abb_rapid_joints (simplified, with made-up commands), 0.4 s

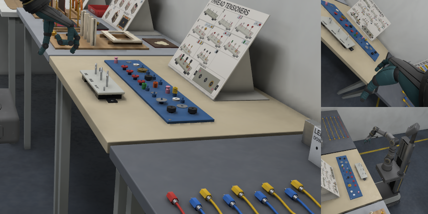R joints 49 -9 -23 106 33 73 -79, 246 -283 181, 0 0 -100, 100 1 0, 44, tips 12 -1 102, 13 73 99, 6 36 62. Torso joints 439. Base. Camera 35 -1536 470, 34 89 -31, 94 -33 8
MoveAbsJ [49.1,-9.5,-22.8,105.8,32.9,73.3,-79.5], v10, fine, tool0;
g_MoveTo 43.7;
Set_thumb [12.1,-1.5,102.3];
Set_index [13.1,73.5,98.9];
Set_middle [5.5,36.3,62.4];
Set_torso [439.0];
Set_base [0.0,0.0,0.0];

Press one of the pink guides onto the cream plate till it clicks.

MoveAbsJ [44.3,-21.4,-12.0,118.2,29.8,65.1,-67.7], v300, fine, tool0;
g_MoveTo 31.3;
Set_thumb [13.2,5.1,95.1];
Set_index [13.1,62.0,91.0];
Set_middle [5.5,36.3,62.2];
Set_base [0.0,-0.1,0.0];
